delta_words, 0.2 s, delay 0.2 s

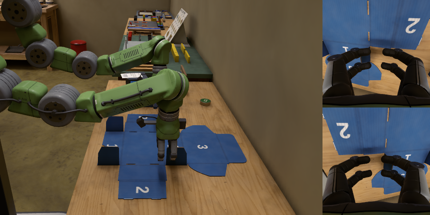R 33 515 778, -1 98 21, -7 -21 98, 22, tips 18 -20 130, 18 18 130, -18 18 130, -18 -18 129. L 12 515 1104, 2 98 -21, -7 21 97, 23, tips 18 20 130, 18 -19 130, -18 -19 130, -18 19 130. Base. Camera 603, 2 42 91, 100 -4 0

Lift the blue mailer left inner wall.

R left 46 down 18 near 80 tipaway 0 open 3t500500501i500502501m500502501r500498500 L left 56 down 18 away 73 tipaway 0 open 1t500500501i500499501m500498500r500501501 B500500500
